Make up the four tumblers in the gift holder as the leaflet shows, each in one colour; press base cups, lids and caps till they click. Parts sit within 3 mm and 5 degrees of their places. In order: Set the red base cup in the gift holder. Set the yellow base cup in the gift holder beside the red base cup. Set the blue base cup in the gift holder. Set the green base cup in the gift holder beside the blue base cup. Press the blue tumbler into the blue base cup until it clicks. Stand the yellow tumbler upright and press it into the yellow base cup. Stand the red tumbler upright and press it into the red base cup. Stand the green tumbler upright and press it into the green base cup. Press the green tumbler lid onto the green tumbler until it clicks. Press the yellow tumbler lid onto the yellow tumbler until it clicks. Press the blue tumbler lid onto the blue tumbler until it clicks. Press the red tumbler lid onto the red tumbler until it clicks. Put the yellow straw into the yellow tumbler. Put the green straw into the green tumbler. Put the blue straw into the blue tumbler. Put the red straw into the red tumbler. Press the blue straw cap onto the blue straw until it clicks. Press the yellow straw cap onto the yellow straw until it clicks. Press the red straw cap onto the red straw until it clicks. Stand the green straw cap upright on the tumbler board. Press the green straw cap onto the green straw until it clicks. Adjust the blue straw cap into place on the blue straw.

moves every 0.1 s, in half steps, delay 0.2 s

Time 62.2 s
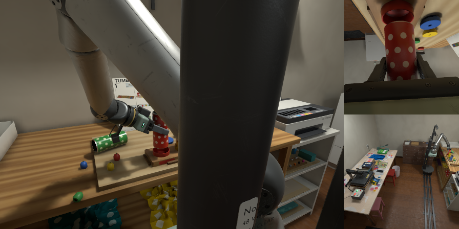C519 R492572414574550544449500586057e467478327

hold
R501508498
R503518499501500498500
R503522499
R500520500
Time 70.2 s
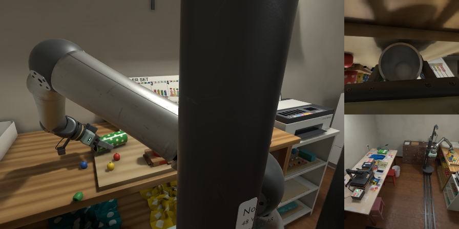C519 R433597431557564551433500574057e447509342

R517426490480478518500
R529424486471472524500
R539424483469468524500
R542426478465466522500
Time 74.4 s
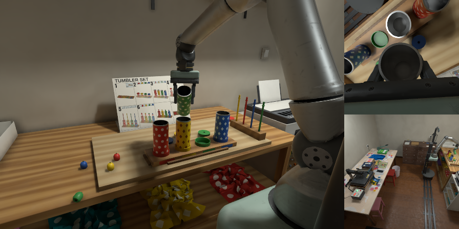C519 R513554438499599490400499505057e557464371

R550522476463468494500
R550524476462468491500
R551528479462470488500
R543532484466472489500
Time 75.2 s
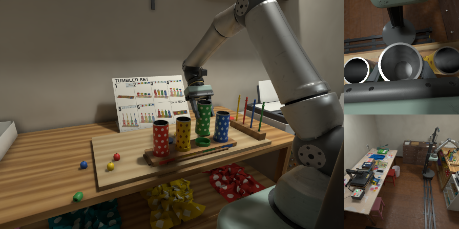C519 R534566429525578443408500461057e552475391

hold
R499500502
hold
hold
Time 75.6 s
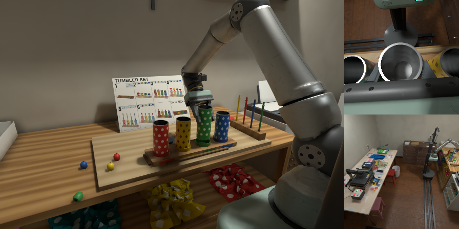C519 R534570429526577441409500459057e551477393

hold
R498498499
R497498498
hold
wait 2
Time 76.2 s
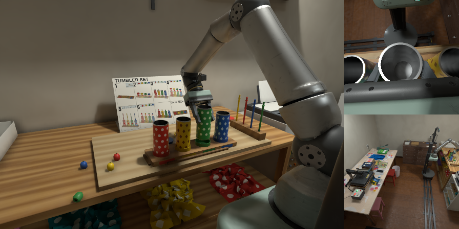C519 R534569428526577441409500459057e551477393

R502508501
R502516501501498498500
R502520501
R500518500
R499516502
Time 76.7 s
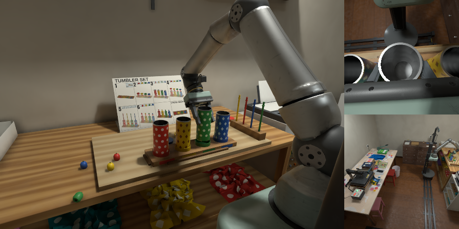C519 R534571429527577442409500458057e550478393

R499510502
R500504500
hold
hold
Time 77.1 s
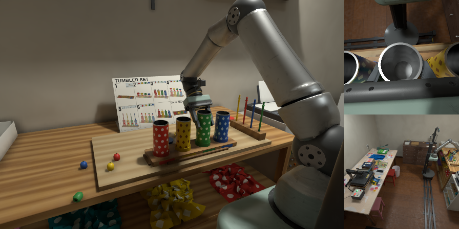C519 R534575429527577442409501458057e549479395

hold
R501508498
R501518498
R501522498
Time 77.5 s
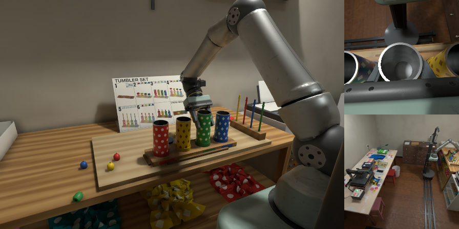C519 R534575429527577442409501458057e550479395

R501522498
R502522497
R501526496
R502526494
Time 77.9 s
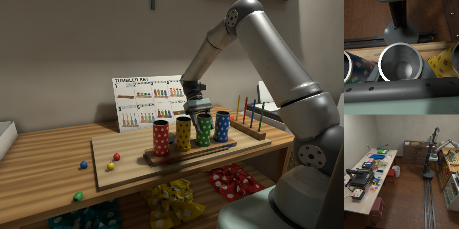C519 R534579428527577442409500458057e549480396

hold
R501516498
R500508500
hold
hold
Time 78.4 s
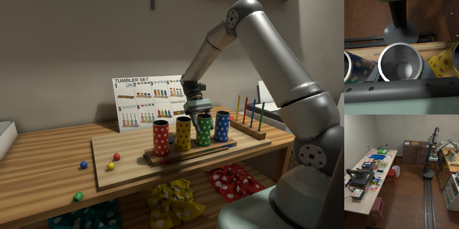C519 R534579428527577442409500458057e549481397

R500508500500500500518
hold
hold
hold
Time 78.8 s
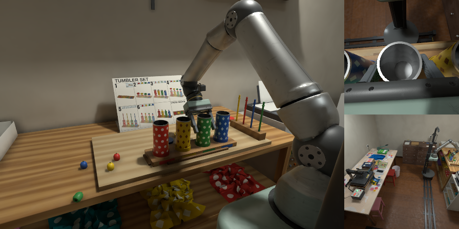C519 R534580429527577442409500458075e549481397

R500498500
R497490505
R494478513
R491466520
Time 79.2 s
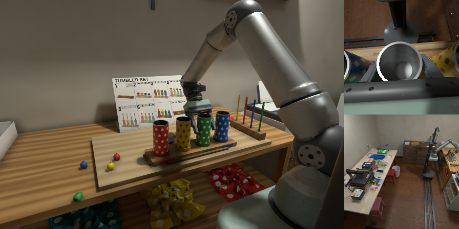C519 R534579429527577442409500458075e549481397

R489456526502502501500
R490442532508500503500
R493436541515500506500
R504466564522500510500
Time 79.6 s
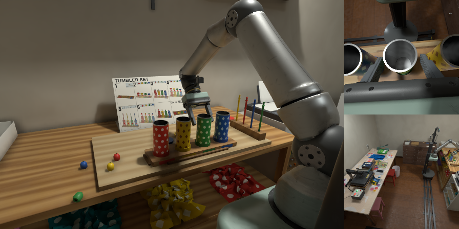C519 R532573433527577442409500459075e549480396

R518508586527500514500
R527544591529500515500
R526566581530500513500
R521582568528498512500
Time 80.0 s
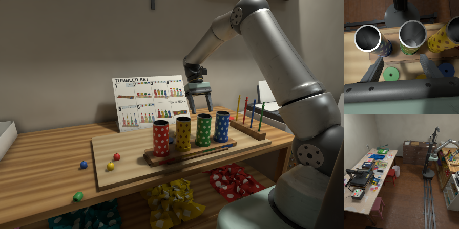C519 R534567449519588458409500458075e552479396

R517584553525498513500
R509564528516500509500
R504538508
R498518499
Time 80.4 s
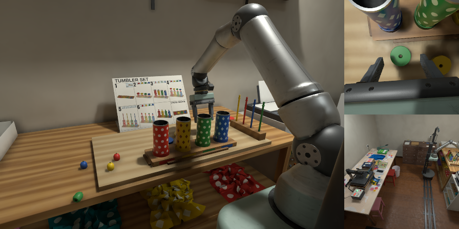C519 R539583463511596475409500458075e555482401

hold
hold
R500500500
R500504500
R503526499501500498500
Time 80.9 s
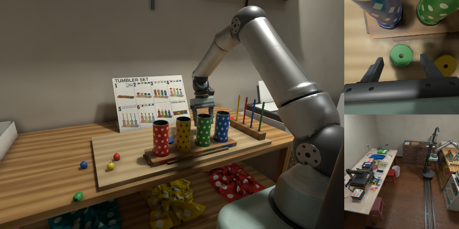C519 R539587463511597476409500458075e555483403

R503546499
R503552499
R502544501
R500526500
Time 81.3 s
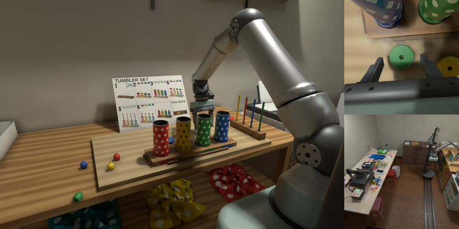C519 R539592463511597477409501458075e554485404

hold
hold
hold
R500500500500500500460
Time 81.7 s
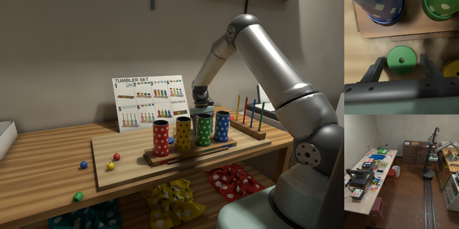C519 R539598463511597477409501458075e553488407

R500500500500500500460
R500500500500502500460
R500500500500500500490
R500498500500500500490
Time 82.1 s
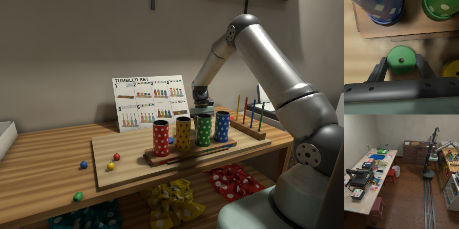C519 R539598463511597477409501458057e553488407

R500488500500500500490
R500476500
R500454500
R500432500
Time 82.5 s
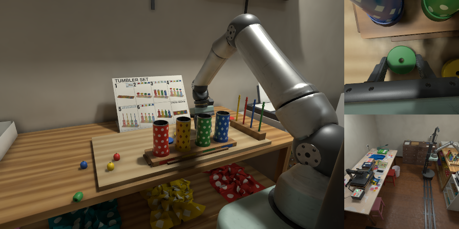C519 R539597463511597477409501458057e553487406

R501414496
R498404489
R495402479
R493406468
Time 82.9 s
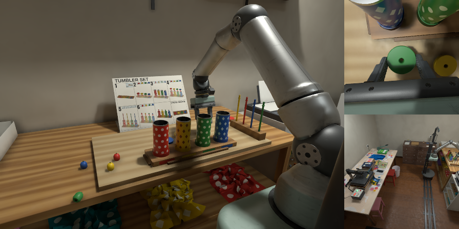C519 R539583463511597477409501458057e555481401

R489416449
R485426434
R482440424497500501500
R482454417
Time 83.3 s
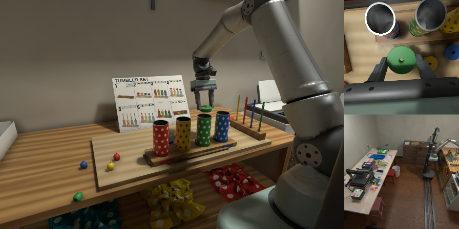C519 R538565457511597477409501458057e558472389

R483478420
R485500431
R492518463
R498520489
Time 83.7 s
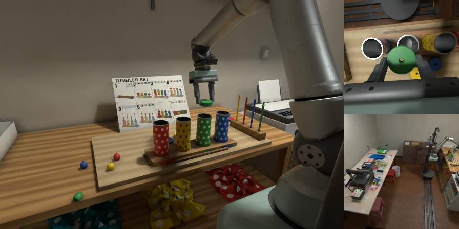C519 R534553437511597477409500458057e562464374

R497514501
hold
hold
hold
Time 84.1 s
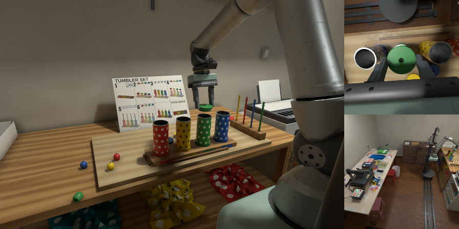C519 R532556433511596476409500458057e562463372

R503510499502500501500
R504522501
R503524499
R500522500
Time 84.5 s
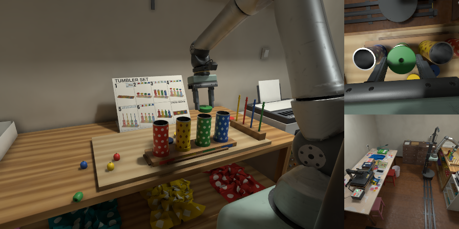C519 R533558432510597477409500458057e562463372

R500518500
R500514500
R500508500
hold
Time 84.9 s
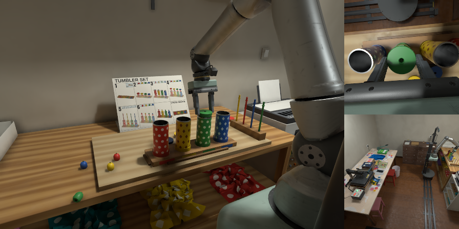C519 R533562432510597477409500458057e562463374

hold
hold
R500508500
R500516500
R501520498
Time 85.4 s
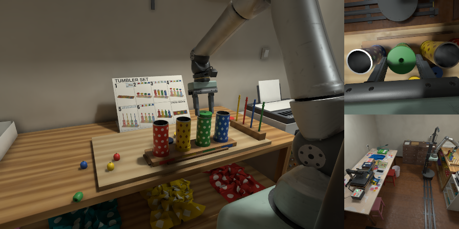C519 R533563432510597477409500458057e561464374

R501528498
R501528498
R501526498
R501518498
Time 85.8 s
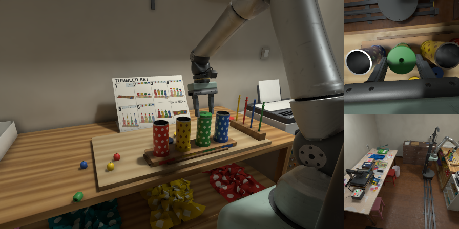C519 R533564432510597477409500458057e561464375

R501508498
R500498500
R500490500
R500490500
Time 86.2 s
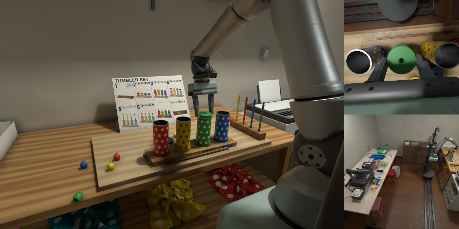C519 R533564432510597477409500458057e561464375

hold
hold
R500502500
R499506502
hold
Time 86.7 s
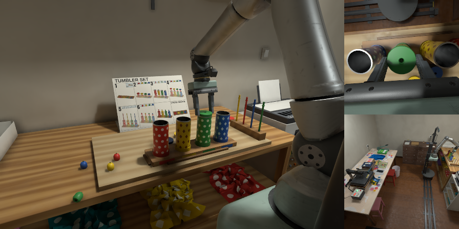C519 R533563432510597477409500458057e561464374

hold
hold
R500500500500500500518
hold
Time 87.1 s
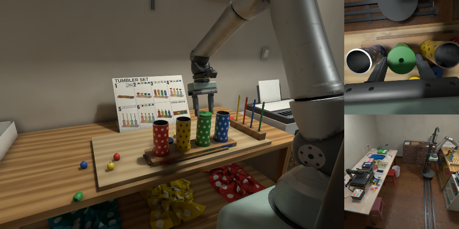C519 R533564433510597477409500458057e561464375

hold
hold
R501498498
R501490498
R498482503500504500500
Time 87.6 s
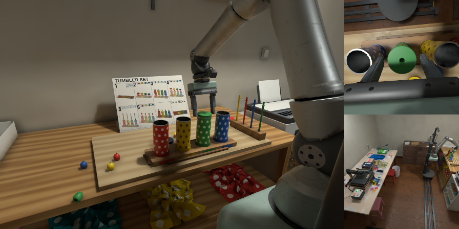C519 R533564433510597477409500458075e561464375

R481476521506518502500
R463476540509532504500
R449498557512540504500
R442524567513546502500
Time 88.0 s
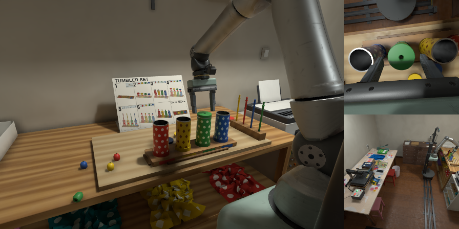C519 R531560434508597478407500464075e561464374

R442542567515548503500
R444550563516546501500
R453560557516546499500
R460572548516546499500
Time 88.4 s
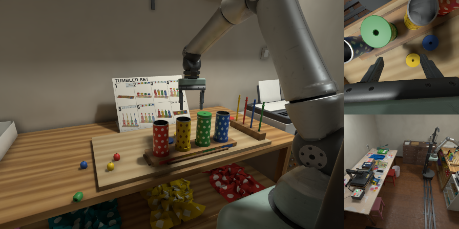C519 R519563448500599486400500497075e555469382

R474578533516544499500
R485578519511536498500
R494556508507520497500
R501532503503508499500
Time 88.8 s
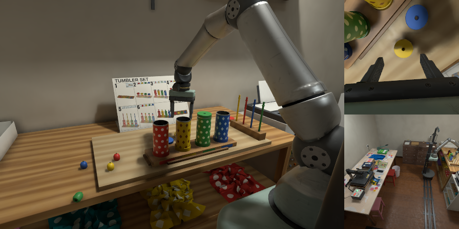C519 R510579459499600497405500531075e545476389

R502514501
hold
hold
hold
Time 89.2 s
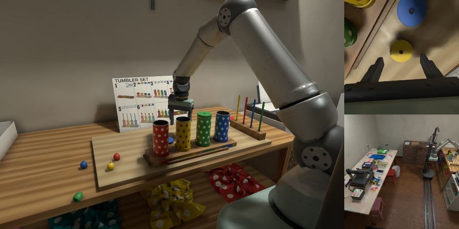C519 R510587460500600500409500541075e542480391

R499524497500498500500
R501548496
R501554498
R501542498
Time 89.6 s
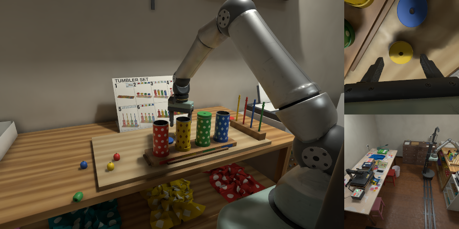C519 R510591459500600500408500540075e542480391

R500524500
R500508500
hold
hold
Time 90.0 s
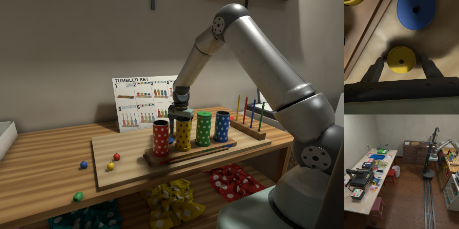C519 R510598459500600500408500540075e540484395

R500500500500498500460
R500500500500498500460
R500500500500500500460
R500500500500502500490
R500498500500500500490
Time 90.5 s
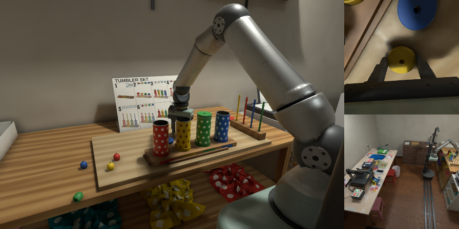C519 R510598459500600500408500539056e540484395

R500488500500500500490
R500472500
R500448500500494500500
R498426499501486498500
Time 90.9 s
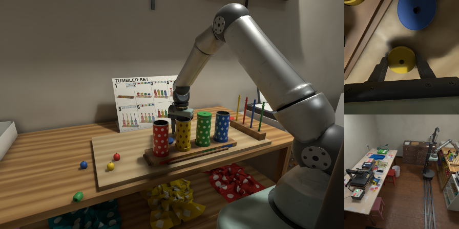C519 R510598459500600500408500539056e540483394

R500408493500478500500
R501400484500472500500
R503400468500470500500
R501408452498470499500
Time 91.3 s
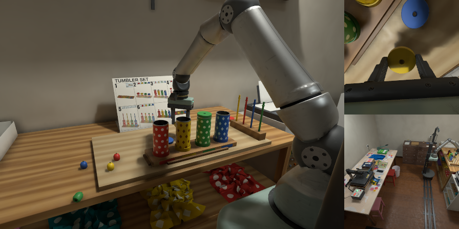C519 R510582458500600500405500530056e544477389

R501420435498470499500
R501432421500470500500
R502446409500470500500
R504460406498470499500
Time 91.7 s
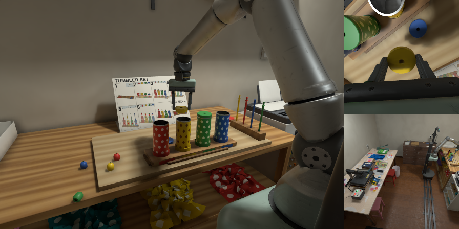C519 R510562448500600500400500507056e552467376

R502482409498472499500
R503502422498476499500
R502516455498484499500
R500522486
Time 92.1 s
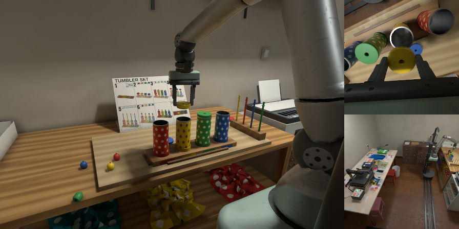C519 R511553428500600501401500484056e562459361

R500516500500500500500
R499506502
hold
hold
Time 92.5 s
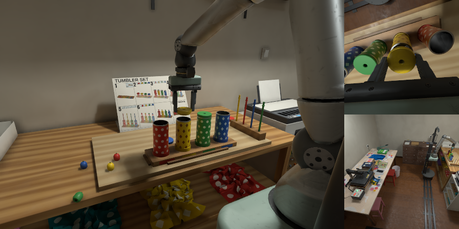C519 R511556422500600500403500477056e563459359

R499510502
R499520502
R499522502
R502520501
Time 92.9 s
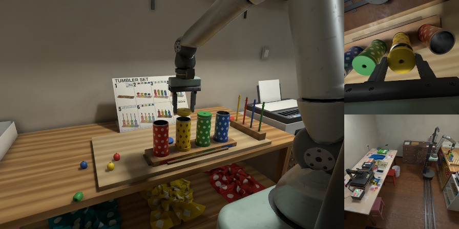C519 R511558422500600500403500478056e562459360

R502518501
R500514500
hold
hold
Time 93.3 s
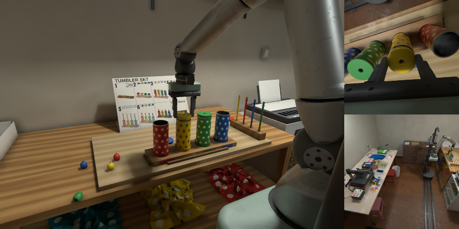C519 R511562423500600500403500478056e561460361

R500500500
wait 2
R500508500
R500518500
R500522500
